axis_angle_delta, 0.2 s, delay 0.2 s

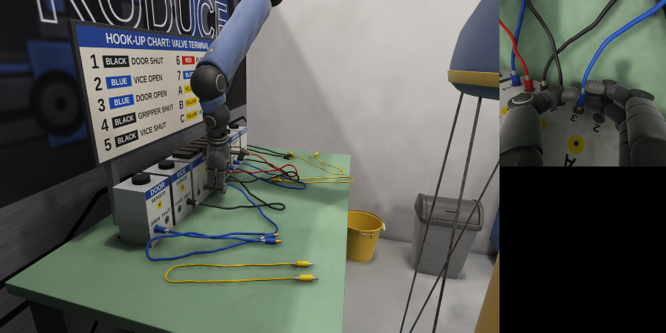R 738 -347 888, 0 -35 -94, 22 91 -34, 6, tips 0 -16 158, 15 12 160, -15 13 160. Base. Camera 673 595 1287, -3 -94 -33, -100 3 0

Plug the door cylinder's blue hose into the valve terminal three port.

position: 0.6 -0.3 -0.2; rotation: -0.35 0.92 0.18 0.1; gripper: 0.0; thumb: 0.0 2.0 -1.4; index: 0.0 -1.7 -1.0; middle: 0.0 -1.8 -1.1
base: 0.0 0.0 0.0
